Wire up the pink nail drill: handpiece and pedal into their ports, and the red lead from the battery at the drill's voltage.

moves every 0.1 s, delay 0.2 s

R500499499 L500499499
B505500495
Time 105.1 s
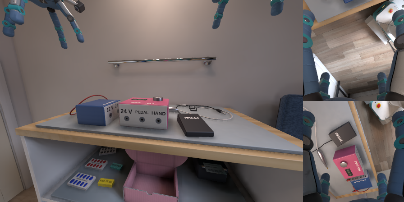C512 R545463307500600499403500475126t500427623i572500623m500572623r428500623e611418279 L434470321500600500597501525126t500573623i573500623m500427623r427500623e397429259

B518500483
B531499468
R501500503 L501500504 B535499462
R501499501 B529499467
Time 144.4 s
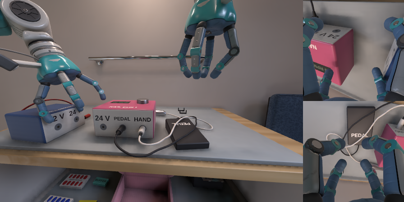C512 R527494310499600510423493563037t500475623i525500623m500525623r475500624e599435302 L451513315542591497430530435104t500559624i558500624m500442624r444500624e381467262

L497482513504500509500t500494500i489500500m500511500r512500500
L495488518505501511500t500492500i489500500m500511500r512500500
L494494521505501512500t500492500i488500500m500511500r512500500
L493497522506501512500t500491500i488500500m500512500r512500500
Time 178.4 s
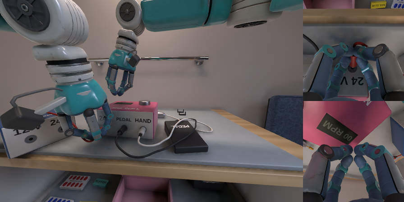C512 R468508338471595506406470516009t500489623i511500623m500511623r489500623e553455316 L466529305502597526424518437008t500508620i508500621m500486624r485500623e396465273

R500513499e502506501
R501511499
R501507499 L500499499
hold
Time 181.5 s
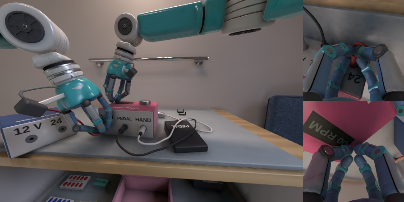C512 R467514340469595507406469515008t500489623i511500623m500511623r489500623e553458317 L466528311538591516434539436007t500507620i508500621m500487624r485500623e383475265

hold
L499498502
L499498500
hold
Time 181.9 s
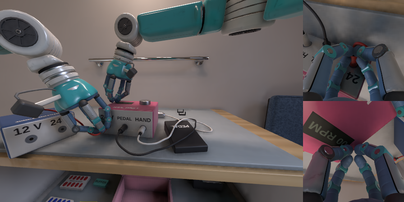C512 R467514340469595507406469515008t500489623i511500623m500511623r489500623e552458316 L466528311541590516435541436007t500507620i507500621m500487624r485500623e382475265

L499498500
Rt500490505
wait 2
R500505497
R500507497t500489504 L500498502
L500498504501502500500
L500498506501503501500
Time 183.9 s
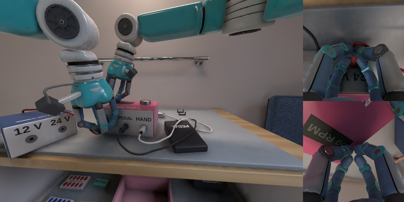C512 R467514340469595507406469515008t500490622i511500623m500511623r489500623e553458317 L467528312503598521421515440007t500507620i507500621m500487623r485500623e399465275

hold
Rt500489505 L500498500
hold
hold
L500498499
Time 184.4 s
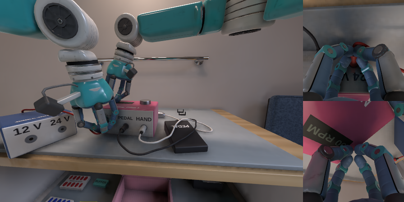C512 R467514340469595507406469515008t500490622i511500623m500511623r489500623e552458317 L467528312503598522421516440007t500507620i507500621m500487624r485500623e398465275

L499498498
hold
hold
hold
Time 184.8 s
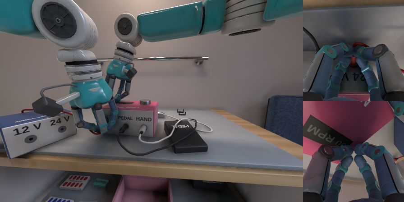C512 R467514339469595506406469515008t500490622i511500623m500511623r489500623e552458316 L467528311503597522421516440007t500507620i507500621m500487624r485500623e398465275

hold
Lt500491495i485500490m500523486r522500487
L500499500t500500499i496500496m500512492r512500493
Lt500510502i509500501m500498498r499500498
Lt500513503i513500502m500493499r494500500
Rt500489506 Lt500514504i514500503m500492500r494500500
Lt500511502i509500502m500492501r494500501
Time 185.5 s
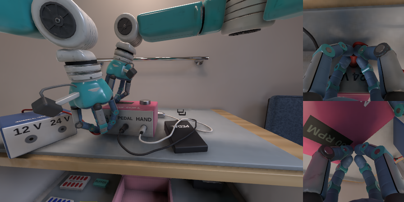C512 R467514339469595506406469515008t500490622i511500623m500511623r489500623e552458317 L467528311503597523421516440016t500514621i513500621m500485622r483500622e398465275

Lt500509502i503500501m500492501
Lt500508502m500492501r499500500
Lt500507502m500491502r501500500
Rt500488504 Lt500506502
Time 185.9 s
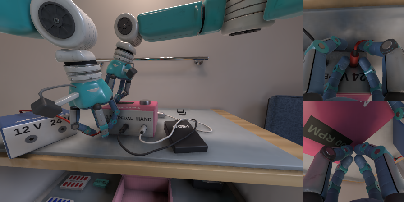C512 R467514339469595506406469515007t500491623i511500623m500511623r489500623e552458317 L467528311503597523421516441025t500521622i521500623m500482622r478500623e398465275

Lm500492502
Lm500492502
Lt500503501m500493501
hold
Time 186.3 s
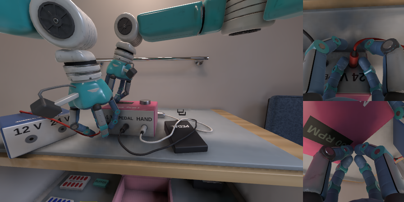C512 R467514339469595506406469515007t500490623i511500623m500511623r489500623e552458317 L467528311503597523421516441030t500523623i521500623m500479623r479500623e398465275

Lt500502501
R500500498 L500493499t500507501i504500500m500490500r496500500
R500489498 L500486496m500489500
R501483498 L497482494500499500500t500507501
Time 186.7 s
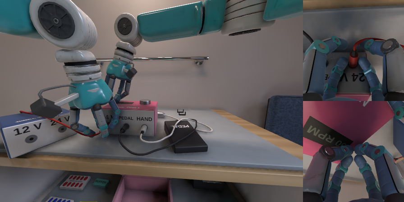C512 R467513339469595506406469515008t500489623i511500623m500511623r489500623e552458316 L467528311503597523421516441033t500523623i521500623m500477623r479500623e398465274

R501483499501498500500t500499500 L493484492500498500500
R499488499504494501500t500507497 L485485493500497500500m500501500e489488491
R498493499506490501500t500509496 L477483496500495500500t500501500m500506500
R498494499508487502500 L471481502500492500500t500497499
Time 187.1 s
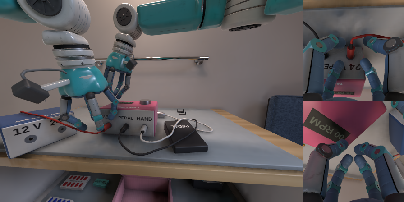C512 R467508339469595507406468510015t500482626i511500623m500511623r489500623e553455316 L463521308502597523423517439047t500529624i525500623m500468623r475500623e394460271

R498495499510484503500 L466480512499488501500t500496499m500505500
R498495500510482504500 L464480521499485501500t500496499
R498495500510482505500t500501500e510502502 L462483527500483501500
R497495499510482506500e511502502 L460487530500483500500
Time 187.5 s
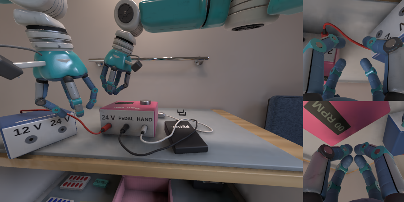C512 R466506339463592511408465483009t500489623i511500623m500511623r489500623e556456316 L449513313498597523435516426038t500526623i525500623m500475623r475500623e387456265

R497495499509482507500e513504502 L460492531500483500500
R498495500508482507500e512508503 L460497532501482501500
R498495500508483507500 L461500533501482501500
R497494499508483508500 L463503532501482501500
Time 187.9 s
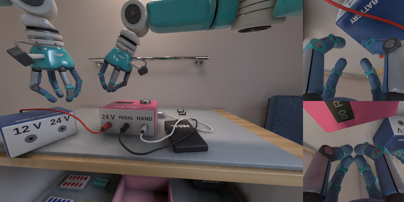C512 R464504339450586512421460454008t500489623i511500623m500511623r489500623e561457317 L430509327491597521457515411036t500525623i525500623m500475623r475500623e385456263

R498495500507482509500 L464511528501482501500
R498495501506482509500 L469516523502484500500
R498495500505482509500 L477519515502487500500
R497495500504482510500 L484519505502490500500e499507501
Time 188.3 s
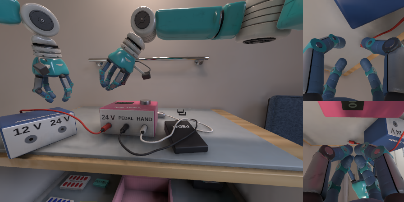C512 R463502339437578505442457431008t500489623i511500623m500511623r489500623e565464319 L414514339485597519481516403036t500525623i525500623m500475623r475500623e386460266

R498495500504482511500 L490518496502494500500
R498496500503484509500 L494513492
R498496500502488507500 L497505494
R499497499502492505500 L500499498501500500500
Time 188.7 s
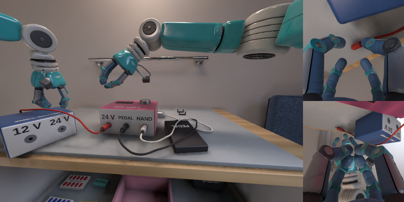C512 R461500339427568491468455417008t500489623i511500623m500511623r489500623e567473320 L409522339483597519491518402036t500525623i525500623m500475623r475500623e384463265

R500498499
hold
R500498499500500500500
hold
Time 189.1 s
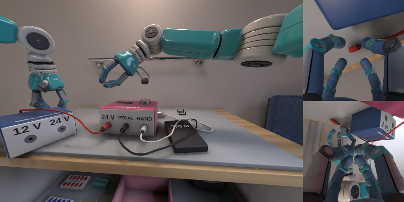C512 R461500339425564487477455414008t500489623i511500623m500511623r489500623e567476320 L409522339483596520491519402036t500525623i525500623m500475623r475500623e384463264

hold
R500499499 L495498500497510499500
L491498502495520497500
L490499502494524496500
L491501501494524497500
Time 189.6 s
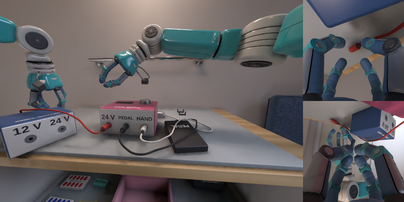C512 R461500339425564487477455414008t500489623i511500623m500511623r489500623e567476320 L407522340488598518477515404036t500525623i525500623m500475623r475500623e383464264

L493502501494524498500
L493503502493524499500
L492505502493523500500
L493505501495520500500
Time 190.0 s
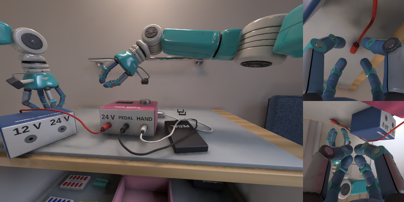C512 R461500339425564487477455414008t500489623i511500623m500511623r489500623e567476320 L403524340498599510445507417036t500525623i525500623m500475623r475500623e384467265

L496502500497512500500
hold
hold
hold
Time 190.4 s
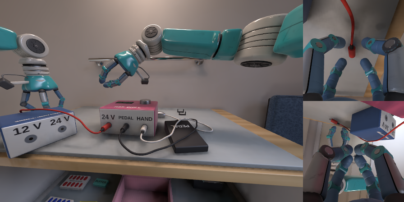C512 R461500339425564487477455414008t500489623i511500623m500511623r489500623e567476320 L402526341500600505430503429036t500525623i525500623m500475623r475500623e386469267

L500505501496499500500t500496500i496500500m500504500r504500500
L501510503492498500500t500496499i494500498m500506498r506500498
L503513503493499500500t500498500i497500500m500503500r503500500
L502511502496500500500t500496499i493500498m500507498r507500498
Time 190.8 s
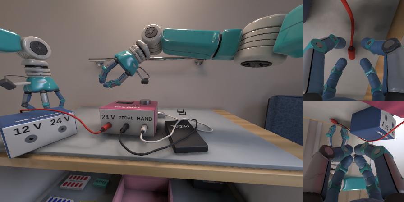C512 R461500339425564487477455414008t500489623i511500623m500511623r489500623e567476320 L402527341500600501430501428033t500523623i523500623m500477623r477500623e387469268

L500506500t500490496i486500494m500515494r514500494
Lt500500501i501500501m500499501r499500501
Lm500494502
Lt500501502i503500503m500495502
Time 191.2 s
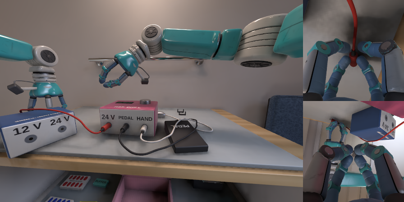C512 R461500339425564487477455414008t500489623i511500623m500511623r489500623e567476320 L402532342500600495431497428018t500516621i513500620m500485621r484500621e393473272

Lt500496501i497500501m500498501
Lt500495500
Lt500495500i495500500
Lt500497499i496500499m500505499r505500499
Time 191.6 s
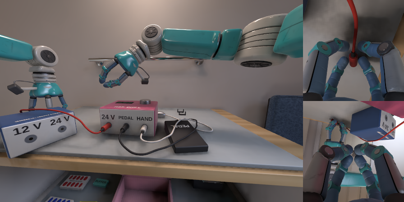C512 R461500339425564487477455414008t500489623i511500623m500511623r489500623e567476320 L402532342500600495431497428023t500516623i516500623m500480623r480500623e393473272

Lt500493496i489500494m500513495r513500495
Lt500499500i499500500m500505500r505500500
Li500500501m500501500r501500500
Lt500494498i491500496m500509496r509500496
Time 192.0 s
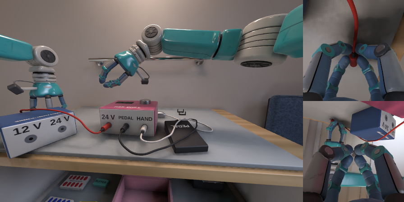C512 R461500339425564487477455414008t500489623i511500623m500511623r489500623e567476320 L402532342500600495431497428013t500511622i511500621m500485622r484500622e393473272

Lt500486492i481500488m500519489r519500489
Lt500484490i478500485m500523486r523500486
Lr522500487
Lt500487492i480500487
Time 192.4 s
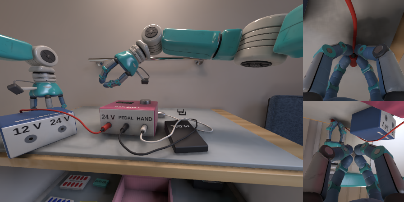C512 R461500339425564487477455414008t500489623i511500623m500511623r489500623e567476320 L402531342500600495431497428010t500509621i508500621m500486622r485500622e393473272

hold
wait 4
L500498498
L500493497502499500500
L500487496504499500500e488490491
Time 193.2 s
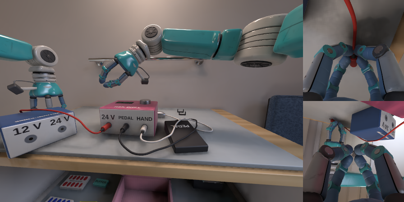C512 R461500339425564487477455414008t500489623i511500623m500511623r489500623e567476320 L402531342500600495431497428010t500509621i508500621m500486622r485500622e393472272

L500483495507500500500e482486485
L501484494509500500500
L501489495506500500500
hold
